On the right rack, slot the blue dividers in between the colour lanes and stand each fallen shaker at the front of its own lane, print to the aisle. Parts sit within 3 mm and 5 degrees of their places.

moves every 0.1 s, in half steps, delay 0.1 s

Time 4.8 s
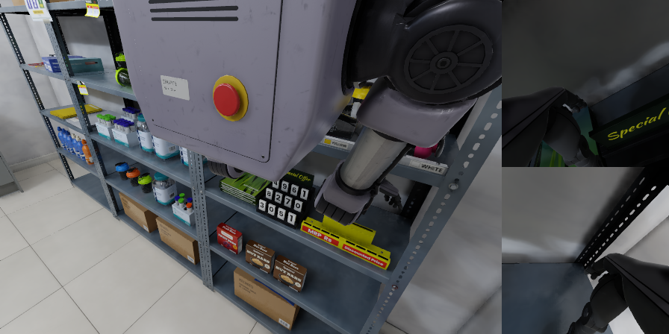C530 R629636422503600505598496518096t515488623i526605624m505606625r484606622l460602603e555578349 L542636485504600501456503410096t515512623i526395624m505394625r484394622l460398603e489579393

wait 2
B499500500
B497500500
B496500500
B495500500
B493500500
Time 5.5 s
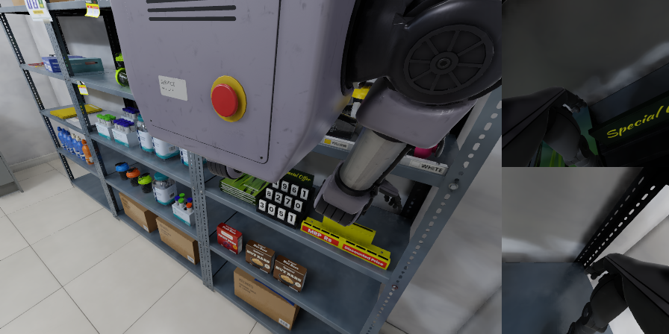C530 R628636421503600505598496518096t515488623i526605624m505606625r484606622l460602603e554578349 L541636484504600501456503410096t515512623i526395624m505394625r484394622l460398603e489579392

B492500500
B491500500
B491500500
B491500500
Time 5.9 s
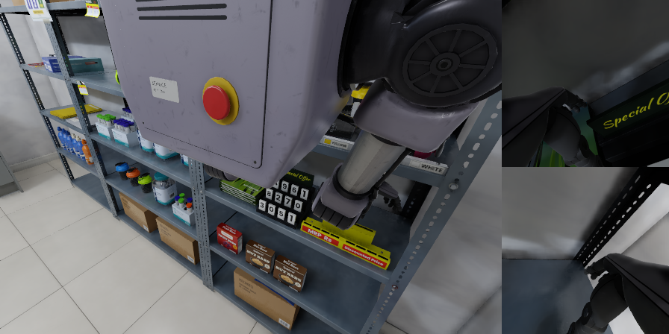C530 R626636418503600505598496518096t515488623i526605624m505606625r484606622l460602603e553578346 L540636481504600501456503410096t515512623i526395624m505394625r484394622l460398603e487579389

B490500500
B490500500
B490500500
B490500500
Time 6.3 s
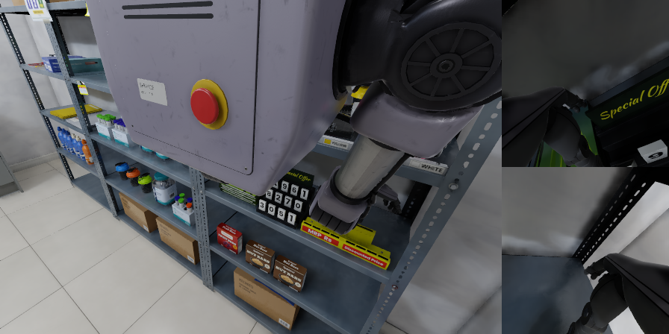C530 R624636415503600505598496518096t515488623i526605624m505606625r484606622l460602603e550578342 L537636477504600501456503410096t515512623i526395624m505394625r484394622l460398603e484579386

B490500500
B490500500
B491500500
B492500500
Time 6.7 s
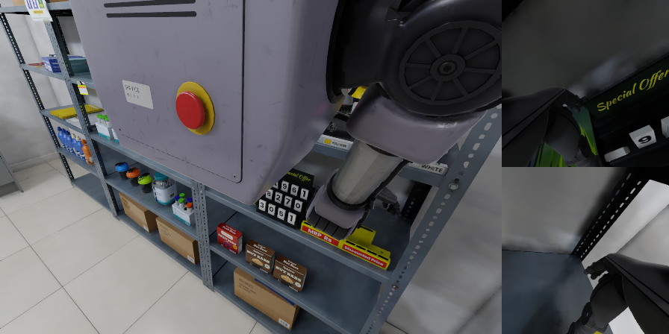C530 R621636411503600505598496518096t515488623i526605624m505606625r484606622l460602603e548578339 L535636474504600501456503410096t515512623i526395624m505394625r484394622l460398603e482579382

B493500500
B495500500
B496500500
B497500500
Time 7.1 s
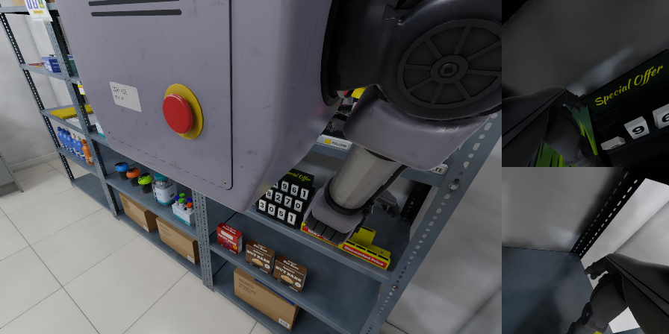C530 R619636408503600505598496518096t515488623i526605624m505606625r484606622l460602603e546578336 L533636471504600501456503410096t515512623i526395624m505394625r484394622l460398603e480579380

B498500500
hold
B498500500
B496500499
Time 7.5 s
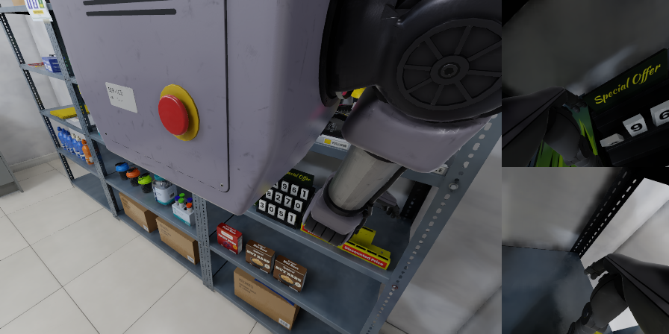C530 R619636408503600505598496518096t515488623i526605624m505606625r484606622l460602603e545578335 L532636471504600501456503410096t515512623i526395624m505394625r484394622l460398603e480579379

B493500499
B492500500
B491500500
B491500500
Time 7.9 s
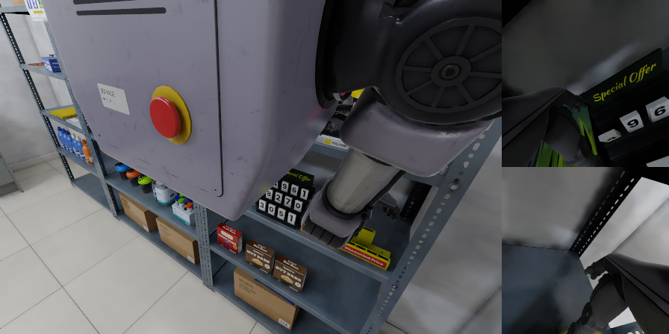C530 R618636406503600505598496518096t515488623i526605624m505606625r484606622l460602603e544578333 L532636469504600501456503410096t515512623i526395624m505394625r484394622l460398603e478579377

B492500500
B494500500
hold
hold
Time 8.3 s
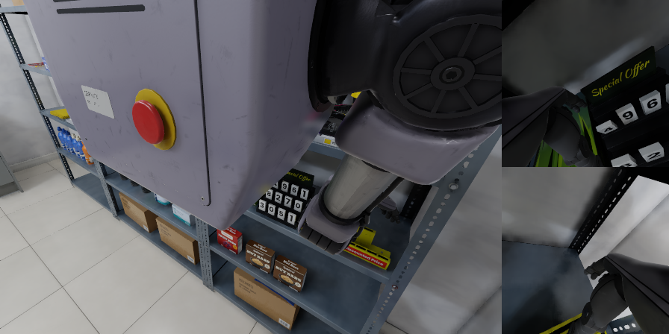C530 R616637402503600505598496518096t515488623i526605624m505606625r484606622l460602603e542578330 L529636466504600501456503410096t515512623i526395624m505394625r484394622l460398603e476579374

hold
R500500500
hold
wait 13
R500508500 L494500504
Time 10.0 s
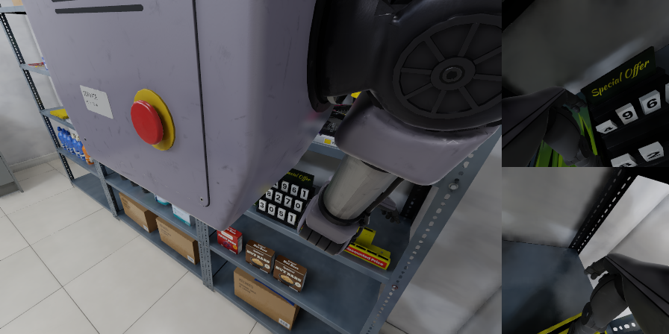C530 R615637402503600505598496518096t515488623i526605624m505606625r484606622l460602603e542578330 L529636466504600501456503410096t515512623i526395624m505394625r484394622l460398603e476579374

R502516502 L488502509
R502520502502500498500 L479506511
R500520500506500496500 L473510512
R496512496512500493500 L472516504
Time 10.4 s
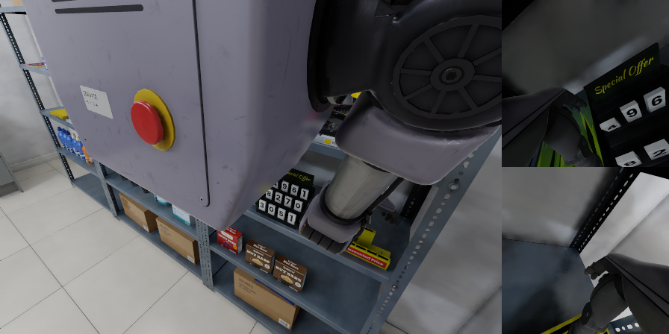C530 R616639403504600506598495518096t515488623i526605624m505606625r484606622l460602603e543577330 L527637467504600501456503410096t515512623i526395624m505394625r484394622l460398603e475579375

R496500494517500489500 L474518498
R496494494517500487500 L482516495
R496494494515500489500 L488512495
R498496498512500493500 L494506498
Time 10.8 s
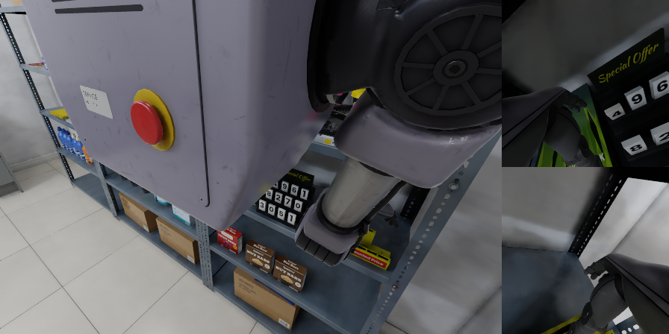C530 R615640402510598515598487517096t515488623i526605624m505606625r484606622l460602603e540580325 L522640467504600501456503410096t515512623i526395624m505394625r484394622l460398603e471580375

R500498498508500496500 L498502500
hold
hold
hold
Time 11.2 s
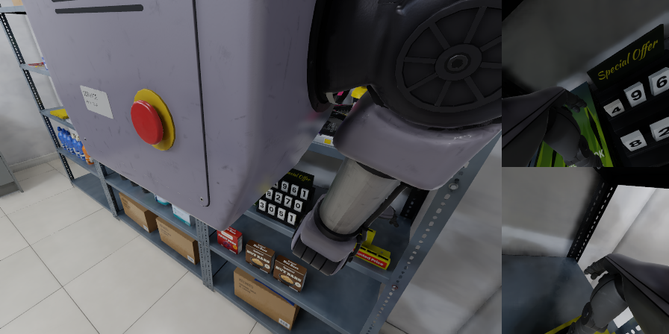C530 R615639402515596522597481516096t515488623i526605624m505606625r484606622l460602603e538581322 L520641467504600501456503410096t515512623i526395624m505394625r484394622l460398603e470581375

B497500500
B488500500
B475500500
B463500500
B453500500
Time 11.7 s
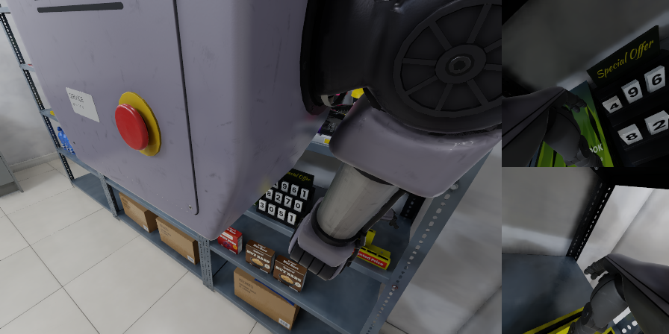C530 R613639398515596522597481516096t515488623i526605624m505606625r484606622l460602603e535581318 L518641463504600501456503410096t515512623i526395624m505394625r484394622l460398603e467581370

B445500500
R498500498 B440500500
B437500501
B439500501
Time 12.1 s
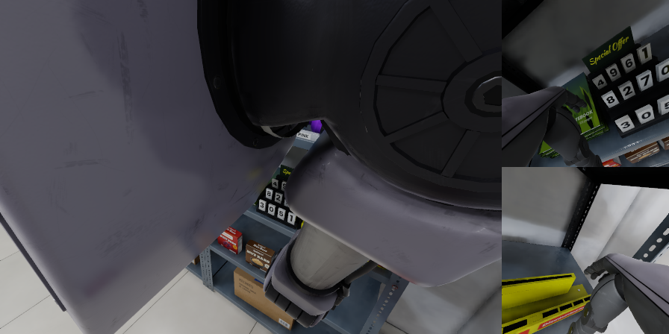C530 R599639379515596522597481516096t515488623i526605624m505606625r484606622l460602603e522581299 L504641444504600501456503410096t515512623i526395624m505394625r484394622l460398603e454581351

B442500500
B448500500
B457500500
B468500500
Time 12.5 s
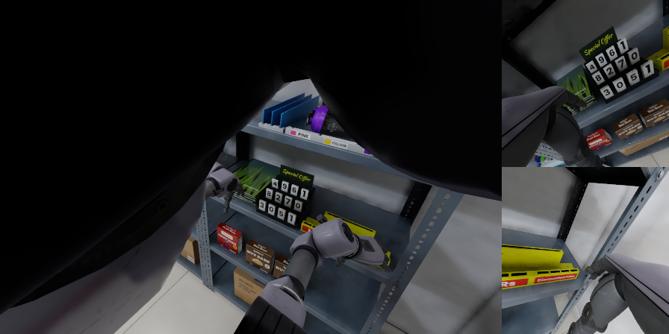C530 R584640357515596522597481516096t515488623i526605624m505606625r484606622l460602603e507581278 L489642422504600501456503410096t515512623i526395624m505394625r484394622l460398603e439581330

B480500500
B492500500
B499506501
B502516503
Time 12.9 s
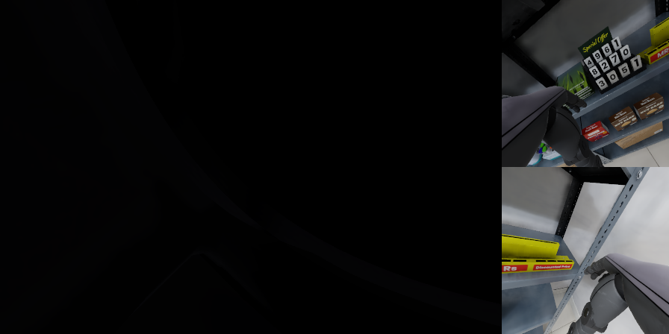C530 R578640349515596522597481516096t515488623i526605624m505606625r484606622l460602603e501581269 L483642414504600501456503410096t515512623i526395624m505394625r484394622l460398603e433581322

B501527504
B501537506
B501546507
B501554509
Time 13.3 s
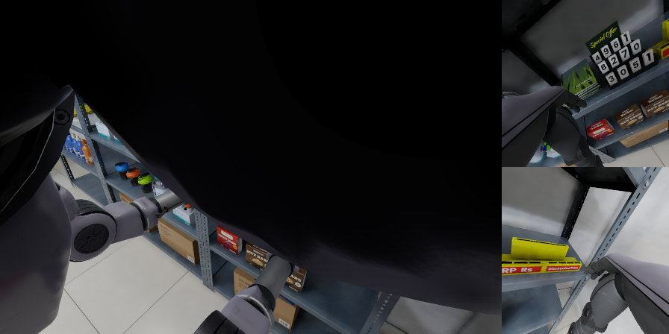C530 R569639357515596522597481517096t515488623i526605624m505606625r484606622l460602603e493581277 L474641421504600501457503410096t515512623i526395624m505394625r484394622l460398603e424581328

B501560510
B501564510
B501565510
B501564511
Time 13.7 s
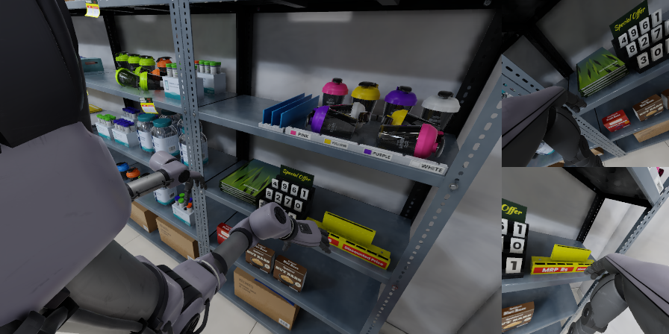C530 R549639373514596523596481520096t515488623i526605624m505606625r484606622l460602603e472581293 L452641435504600501459503409096t515512623i526395624m505394625r484394622l460398603e401581342

B502562510
B502558509
B502554509
B501545508
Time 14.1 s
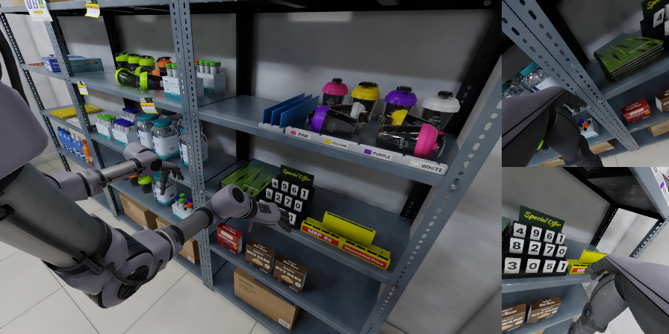C530 R519639395513596523595481523096t515488623i526605624m505606625r484606622l460602603e448581310 L420641453504600502462503407096t515512623i526395624m505394625r484394622l460398603e376581357

B501536506
B501527504
B500516502
B500507501
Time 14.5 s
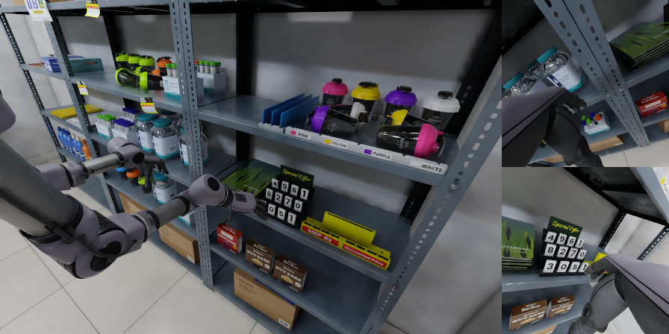C530 R502640406513596523595481525096t515488623i526605624m505606625r484606622l460602603e434581320 L402641462504600502464503407096t515512623i526395624m505394625r484394622l460398603e361581365

hold
hold
hold
hold
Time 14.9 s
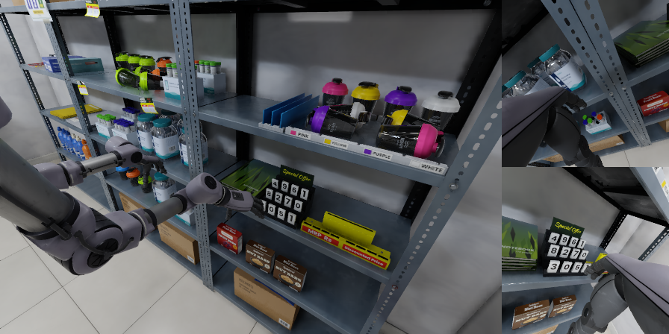C530 R501639407513596523595481525096t515488623i526605624m505606625r484606622l460602603e432581321 L401641463504600502464503407096t515512623i526395624m505394625r484394622l460398603e359581366

R500498500 L500498500
R500488500e500488500 L500488500e500488500
R500472500e500472500 L500472500e500472500
R500458502e500460500 L500458502e500460500
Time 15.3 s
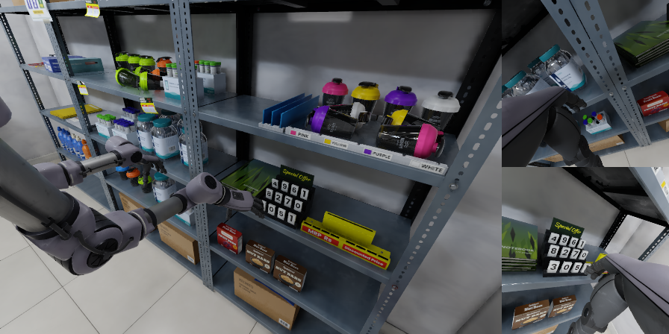C530 R501638407513596523595481525096t515488623i526605624m505606625r484606622l460602603e432580321 L401640463504600501465503407096t515512623i526395624m505394625r484394622l460398603e359580366

R500452500e498458500 L500452500e500458500
R500456500e498460500 L500456500e500460500
R500466500e502460500 L500466500e500460500
R500480500e504470500 L500480500e500470502
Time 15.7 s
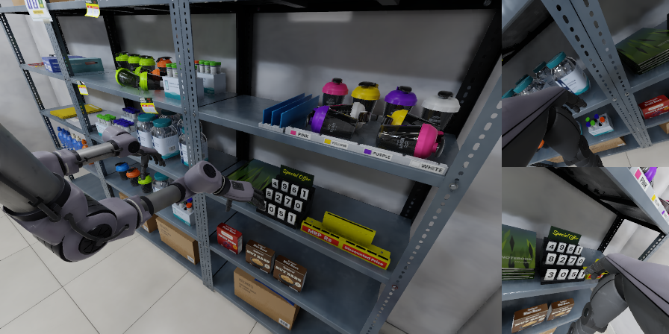C530 R501628407513596523595481525096t515488623i526605624m505606625r484606622l460602603e432571321 L401630463504600502465503407096t515512623i526395624m505394625r484394622l460398603e359571366

hold
hold
hold
hold
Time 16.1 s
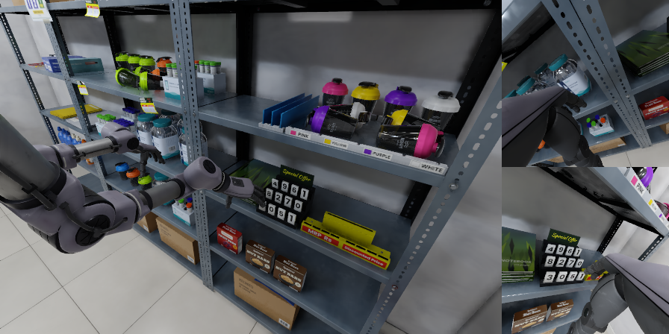C530 R501626407513596523595481525096t515488623i526605624m505606625r484606622l460602603e432568321 L401628463504600502465503407096t515512623i526395624m505394625r484394622l460398603e359567366

R500500500 L500500498
R508500496506498500500t500503501i500497501m500496500r500496500l501497501 L496506494498500500500
R519498491512494501500t500505501i500495501m500495500r500495500l501497502 L489514487496500502500
R539490478524488501500m500495500r500495500 L478526473490498505500
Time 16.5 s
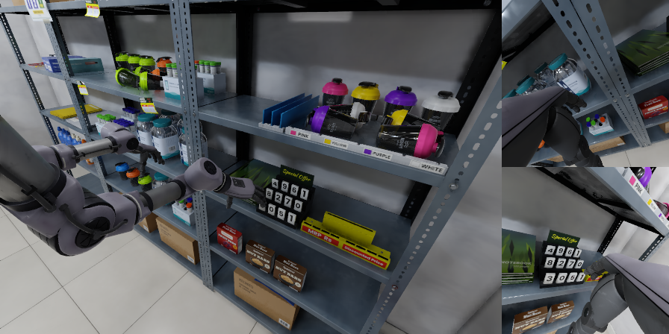C530 R502626407512596526595481526096t515489623i526604625m505604625r484604622l461600604e432568320 L400629462503600501465502407096t515512623i526395624m505394625r484394622l460398603e359568366

R558476467534484500500t500504501i500497500m500496500r500497500 L470536462486498507500
R571458450534482496500t500508502i500497501m500498500l500498501 L461548450484498509500
R581440443530482492500t500501500i500499500 L457552444485498511500
R581430441521484487500 L454554441483498511500
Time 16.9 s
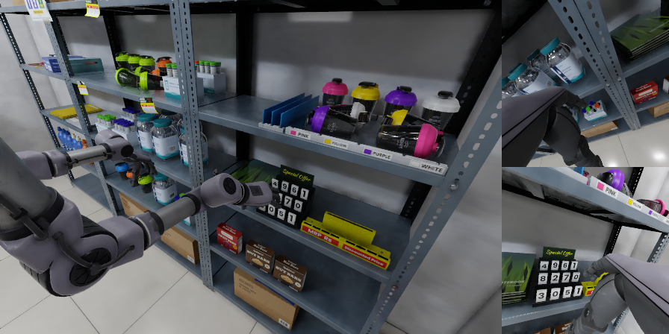C530 R516619399509587549591472532088t515496625i525599626m505600625r484600622l461598605e440571306 L392638453498600491466490406096t515512623i526395624m505394625r484394622l460398603e356569362

R577424441511486483500 L456554438481498511500
R573422444501486480500 L454554439481500513500
R573418446495484478500 L454554439483500513500
R571416448491482477500 L454552439483500513500
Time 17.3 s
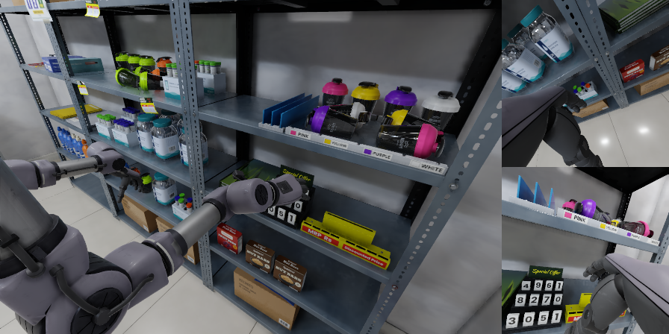C530 R533602386514582555582459541090t515494624i525599626m505600625r484600622l461598606e453571289 L382650439489597477468474409096t515512623i526395624m505394625r484394622l460398603e352571357

R567416450486482473500 L454550439483500511500
R569414452482480471500 L452548439483500511500
R571414452478480471500 L452550437483500511500
R574414458476480473500 L461544444486500509500
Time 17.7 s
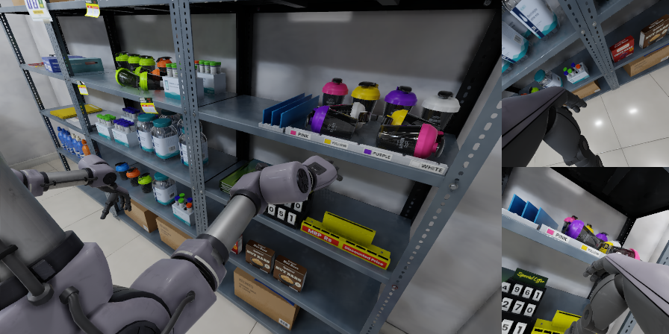C530 R546585377522584550567450555090t515494624i525599626m505600625r484600622l461598606e472562273 L372659426482592466471462412096t515512623i526395624m505394625r484394622l460398603e348572353

R574416464479482477500 L467536454488500509500
R580414469481486481500 L476524465490500507500
R583416475487492487500 L487514479
R589416479496496494500 L492506492498500502500
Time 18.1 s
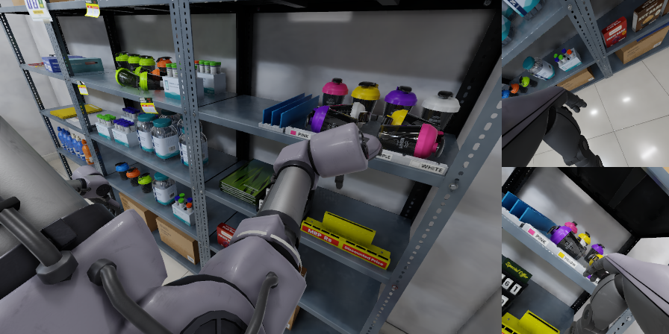C530 R566564367532587539548450572090t515494624i525599626m505600625r484600622l461598606e493544263 L365667415476587457474452416096t515512623i526395624m505394625r484394622l460398603e345572350

R589418477502500502500
R575426478506502506500
R561438476510502505500
R537460482508502506500
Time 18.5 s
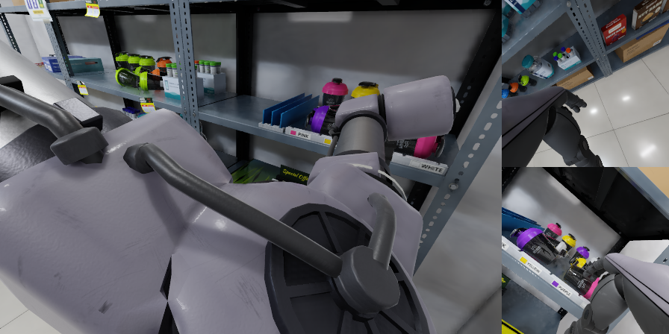C530 R583547362530586541548449571090t515494624i525599626m505600625r484600622l461598606e505526262 L364668414476587457474451417096t515512623i526395624m505394625r484394622l460398603e345572350

R515478489
R506490496
R502496498
R502498500
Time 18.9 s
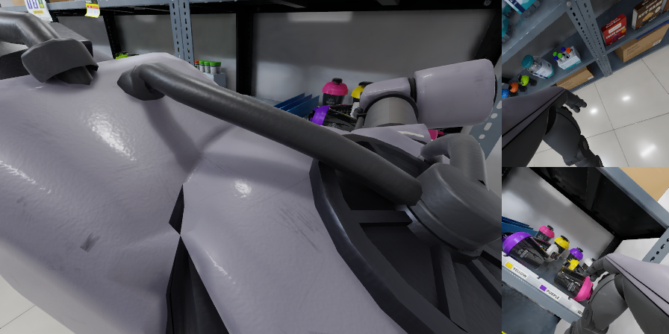C530 R587542360529586543550448570090t515494624i525599626m505600625r484600622l461598606e508519260 L364668414475587457474451417096t515512623i526395624m505394625r484394622l460398603e345572350

hold
R500500500
hold
hold
B501499500
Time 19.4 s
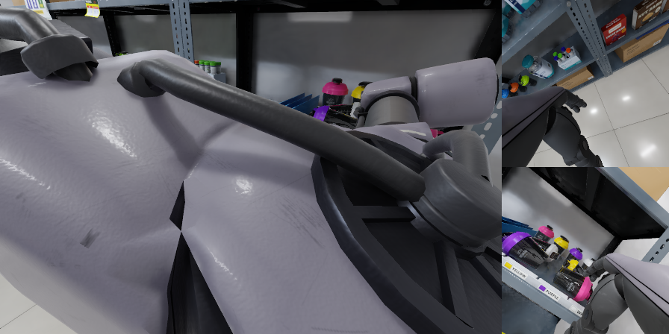C530 R587542360529586543550448570090t515494624i525599626m505600625r484600622l461598606e508519260 L364668414475587457474451417096t515512623i526395624m505394625r484394622l460398603e345572350

B509498500
B523496501
B538493502
B548491502
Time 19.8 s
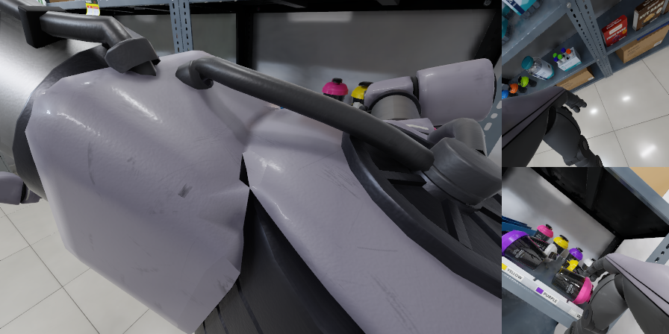C530 R591543365529586543550448570090t515494624i525599626m505600625r484600622l461598606e511519264 L368668419475587457474451417096t515512623i526395624m505394625r484394622l460398603e348572353

B551491502
B549492502
B538493502
B524495502
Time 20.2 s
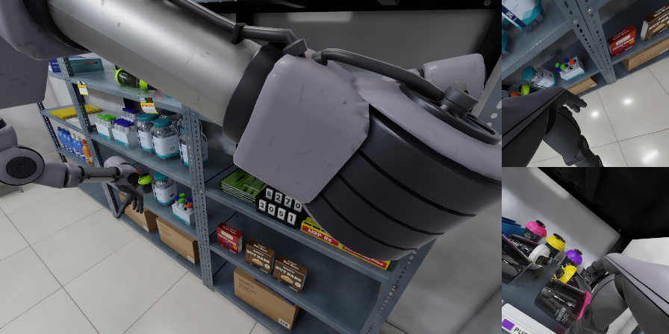C530 R605542384529586543549448570090t515494624i525599626m505600625r484600622l461598606e525519281 L381668436476587457475451416096t515512623i526395624m505394625r484394622l460398603e361572370

hold
hold
hold
hold
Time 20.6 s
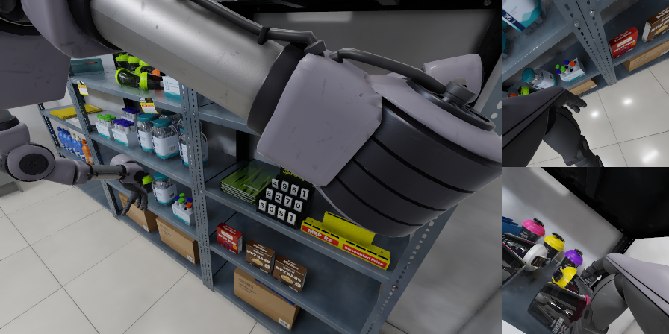C530 R607542387528586543549448570090t515494624i525599626m505600625r484600622l461598606e530519287 L383668438476587456475451417096t515512623i526395624m505394625r484394622l460398603e365572375

hold
hold
R502508502i500501500
R506516508500502500500
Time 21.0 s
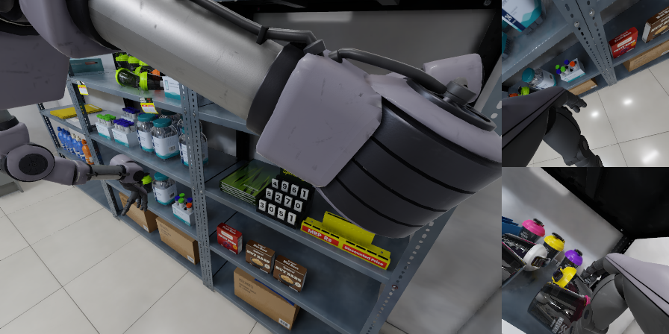C530 R607542387529586543549448570090t515494624i525599626m505600625r484600622l461598606e529519286 L383668439476587456475451416096t515512623i526395624m505394625r484394622l460398603e365572374

R511530513
R515542517502504500500
R515544519
R513542519
